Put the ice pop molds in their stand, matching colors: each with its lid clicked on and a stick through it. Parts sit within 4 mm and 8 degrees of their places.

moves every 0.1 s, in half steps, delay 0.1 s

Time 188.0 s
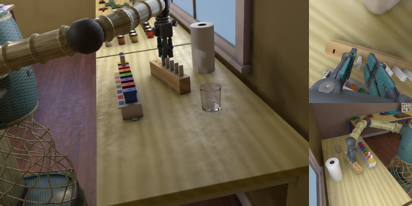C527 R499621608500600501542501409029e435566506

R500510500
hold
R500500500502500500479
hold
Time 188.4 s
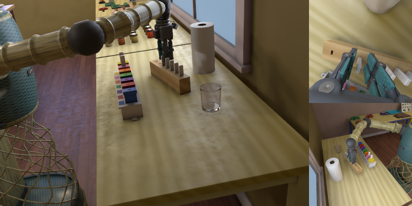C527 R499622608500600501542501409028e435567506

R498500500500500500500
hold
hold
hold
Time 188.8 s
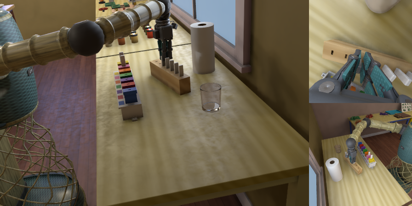C527 R499623608500600501542501409010e435567506

R500484500500500500497
R500466500
R500442502e497478505
R500424502e496470507
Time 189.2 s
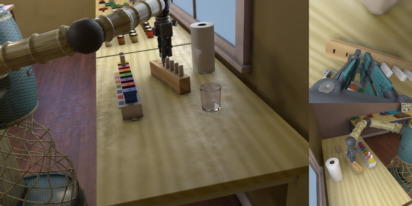C527 R499615608500600501542501409009e434564506

R498416500e494462510
R493418497
R469426481500506500500
R440440465500512500500
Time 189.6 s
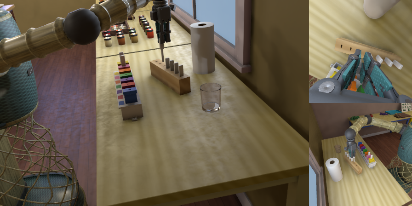C527 R498600608500600501542501409009e433558507

R423456452500514500500
R416468450498514500500
R414478448499516502500
R412484449500516502500
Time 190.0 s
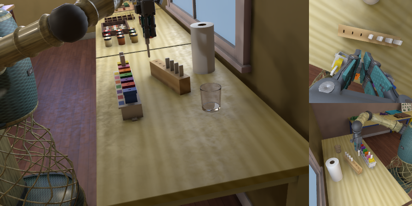C527 R481591597501600501532500405009e427551493

R411492447500516502500
R413502446500516502500e465504428
R423514454499514502500
R438526465499512502500
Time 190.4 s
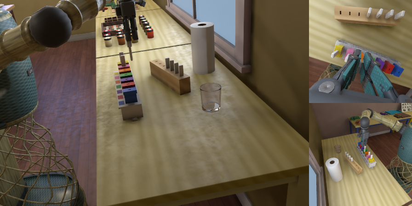C527 R462590586502600501520501402009e418549477

R465526482
R486522495
hold
R500504500
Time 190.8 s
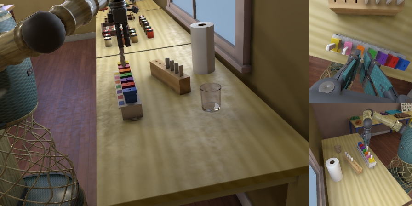C527 R456595582501600500516500401009e415551470

hold
hold
R500508502
R500514502
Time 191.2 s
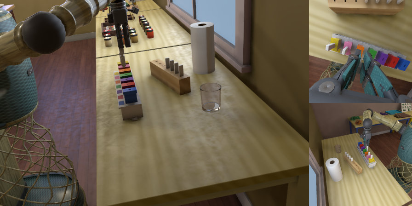C527 R456595582501600500516500401009e415551470

R500514500
R500510500
R498510500
R499512502
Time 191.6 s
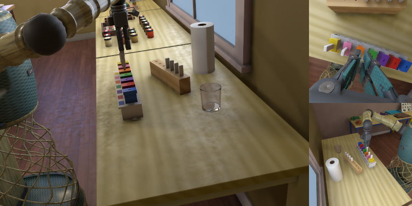C527 R456598582501600500516500401009e415552469

R500512502
hold
hold
R500502500
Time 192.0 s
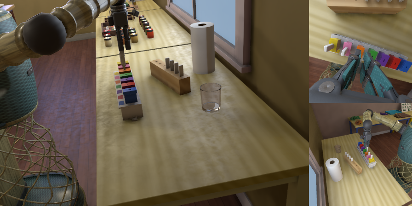C527 R456598582500600500516500401009e415552470

R500492500
hold
R498494500502500500500
hold
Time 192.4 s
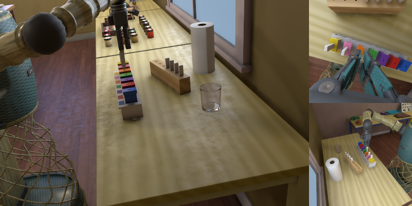C527 R456597582500600501516500401009e415552470

hold
R500500502
hold
hold
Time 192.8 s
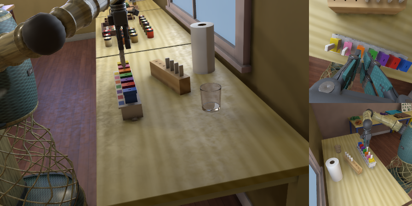C527 R456597582501600501516501401009e415552469

R500504502
R500508502
R500510502
R500512500
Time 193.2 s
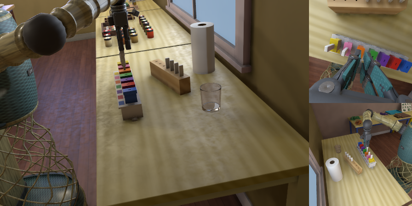C527 R456598582501600501516501401009e415552469

hold
hold
hold
R498522500
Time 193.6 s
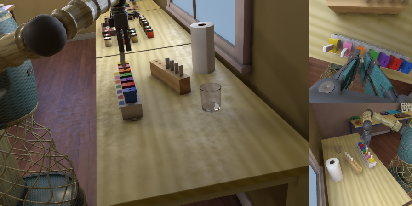C527 R456599582501600501516501401009e415553469

R500544500
R500558500
R500558502e507532494
R499544502e508530498
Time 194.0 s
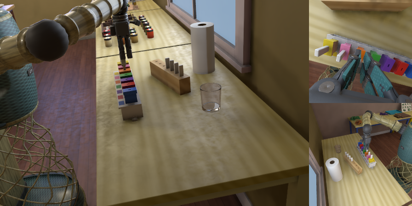C527 R456609582500600501516501401009e416556468

R498526500e503516497
R500510500
hold
hold
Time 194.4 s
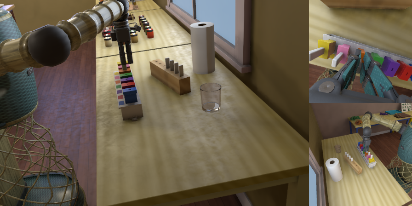C527 R456613582501600501516501401009e417560468

R499504502500500500519
hold
hold
R500500500
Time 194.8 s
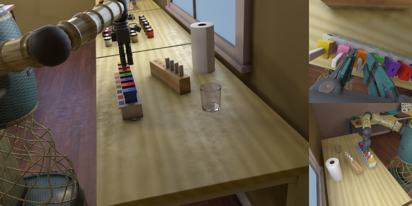C527 R456614582500600501516501401029e417560468

hold
hold
hold
R500482500
R507464503
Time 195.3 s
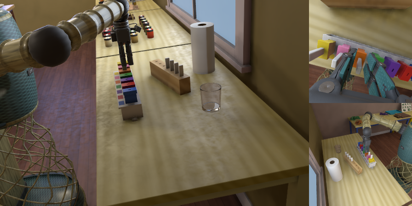C527 R456613582501600501516501401029e417560468

R529446512500496500500
R556440522500490500500
R579454529500486500500
R594476533500484500500
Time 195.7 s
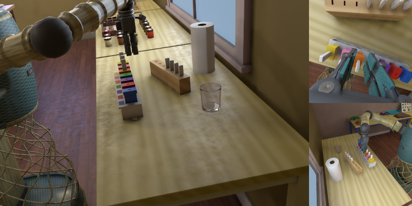C527 R464602585500600501521501402029e418556472

R601496536500484500500e536510567
R603508535500484498500e536518567
R601518536500484498500
R596526533500484498500
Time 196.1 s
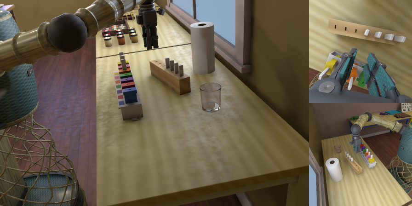C527 R489602594499600501534502406029e428558491

R583540530499486496500
R565546524499490496500
R538538512500494498500
R514526505
